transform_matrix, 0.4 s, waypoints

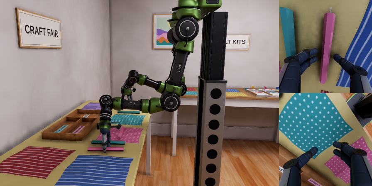R 437 -190 923, 0 0 -100, -77 64 0, 39, tips 0 -29 145, 12 28 146, -12 28 146. L 487 311 821, 0 0 -100, -7 100 0, 40, tips 0 29 146, 12 -28 147, -12 -28 147. Base. Camera 232 1443 1326, 7 -98 -18, -100 -7 1
right matrix: -0.642 -0.767 0.001 0.437 -0.767 0.642 -0.005 -0.190 0.003 -0.003 -1.000 0.923; gripper: 0.039; thumb: 0.000 -0.029 0.145; index: 0.012 0.028 0.146; middle: -0.012 0.028 0.146
left matrix: -0.998 -0.065 -0.003 0.487 -0.065 0.998 -0.002 0.311 0.003 -0.002 -1.000 0.821; gripper: 0.040; thumb: 0.000 0.029 0.146; index: 0.012 -0.028 0.147; middle: -0.012 -0.028 0.147
base: 0.000 0.000 0.000

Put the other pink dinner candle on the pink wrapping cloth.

right matrix: -0.642 -0.767 0.001 0.437 -0.767 0.642 -0.005 -0.190 0.004 -0.004 -1.000 0.923; gripper: 0.040; thumb: 0.000 -0.029 0.146; index: 0.012 0.028 0.147; middle: -0.012 0.028 0.147
left matrix: -0.998 -0.065 -0.001 0.488 -0.065 0.998 -0.002 0.311 0.001 -0.002 -1.000 0.818; gripper: 0.032; thumb: 0.000 0.024 0.146; index: 0.012 -0.023 0.147; middle: -0.012 -0.023 0.147
